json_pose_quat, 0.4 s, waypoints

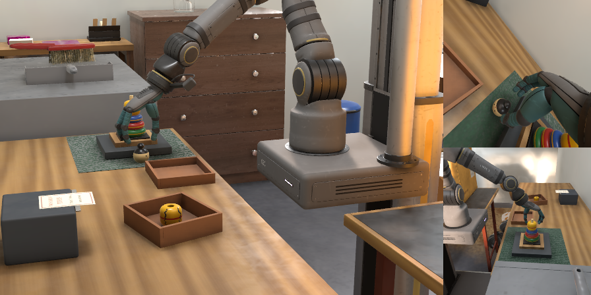R 469 -48 58, 0 0 -100, 100 9 0, 48, tips 13 9 105, 20 69 105, 5 69 105. Base. Camera 727 1408 449, -28 -92 -27, -96 29 0
{"arm": {"position": [0.469, -0.048, 0.058], "rotation": [0.000, -0.676, -0.737, 0.000], "gripper": 0.048, "thumb": [0.013, 0.009, 0.105], "index": [0.020, 0.069, 0.105], "middle": [0.005, 0.069, 0.105]}, "base": [0.000, 0.000, 0.000]}

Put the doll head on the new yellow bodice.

{"arm": {"position": [0.469, -0.047, 0.021], "gripper": 0.042, "thumb": [0.013, 0.012, 0.104], "index": [0.021, 0.067, 0.105], "middle": [0.005, 0.067, 0.105]}}
